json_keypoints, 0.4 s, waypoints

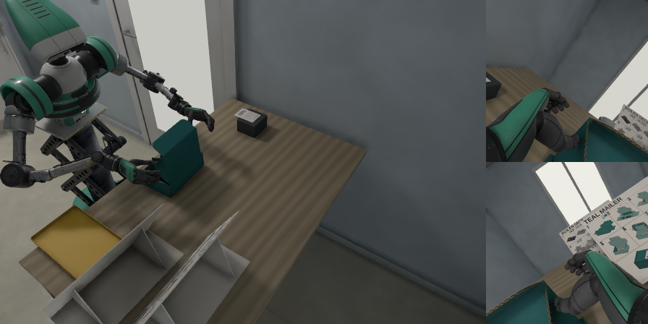R 636 -186 1014, 71 66 -25, 70 -69 17, 59, tips 14 11 124, 21 85 126, 4 86 125, -12 87 122, -27 88 110. L 663 99 1014, 55 -79 -26, -83 -53 -16, 59, tips 14 -12 124, 21 -85 126, 4 -86 125, -12 -87 121, -27 -89 109. Base. Camera 1356 -885 1931, -32 65 -69, 90 43 -1
{"right": {"points": [551.1, -265.0, 1043.4, 608.4, -158.4, 1007.1, 664.1, -213.3, 1020.7], "thumb": [14.1, 11.0, 124.2], "index": [21.0, 85.2, 125.5], "middle": [4.1, 85.5, 125.2], "ring": [-12.4, 86.6, 121.5], "little": [-27.3, 87.7, 109.7]}, "left": {"points": [596.7, 193.9, 1044.3, 630.5, 78.0, 1007.2, 695.9, 119.6, 1019.9], "thumb": [14.1, -12.2, 124.4], "index": [20.9, -85.4, 125.8], "middle": [3.9, -86.0, 125.3], "ring": [-12.2, -87.1, 121.5], "little": [-27.5, -89.2, 109.2]}, "base": [0.0, 0.0, 0.000]}

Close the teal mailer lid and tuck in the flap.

{"right": {"points": [581.1, -264.0, 1062.7, 606.9, -151.8, 1008.7, 678.8, -189.8, 1029.3], "thumb": [14.8, 7.7, 124.7], "index": [21.0, 84.2, 125.5], "middle": [4.2, 85.1, 125.2], "ring": [-12.3, 84.1, 121.5], "little": [-27.3, 86.6, 109.4]}, "left": {"points": [627.1, 185.8, 1062.3, 626.8, 70.7, 1007.8, 707.0, 93.0, 1027.4], "thumb": [15.6, -6.1, 124.8], "index": [20.9, -86.2, 125.9], "middle": [3.9, -85.3, 125.3], "ring": [-12.2, -84.0, 121.5], "little": [-28.0, -86.2, 109.2]}, "base": [-0.1, -0.1, 0.000]}
